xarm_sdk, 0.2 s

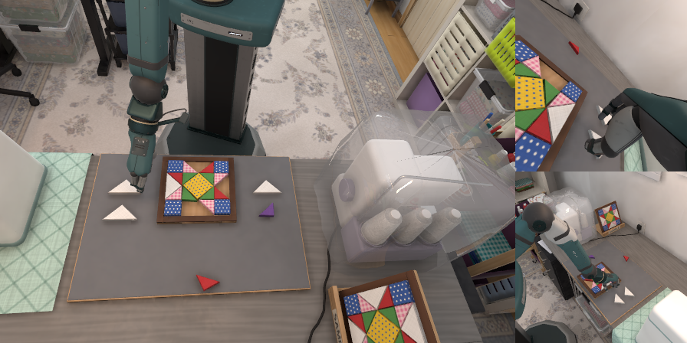R 576 0 71, 2 -11 -99, 99 13 0, 27, tips 15 18 124, 15 76 125, 6 43 74. Base. Camera 936 280 782, -56 -1 -83, -23 96 14
arm.set_servo_cartesian([575.9, 0.4, 70.5, 180.0, 6.4, 97.4])
arm.set_gripper_position(235)
arm.move_thumb(14.6, 18.1, 124.2)
arm.move_index(15.0, 75.8, 125.2)
arm.move_middle(6.4, 43.5, 74.5)
base.move(0.0, 0.0, 0.0)

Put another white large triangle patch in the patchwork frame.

arm.set_servo_cartesian([587.5, -36.4, 58.9, 179.9, 2.6, 88.4])
arm.set_gripper_position(237)
arm.move_thumb(14.8, 18.6, 124.2)
arm.move_index(15.0, 75.7, 125.2)
arm.move_middle(6.1, 43.5, 74.3)
base.move(0.2, 0.0, 0.0)
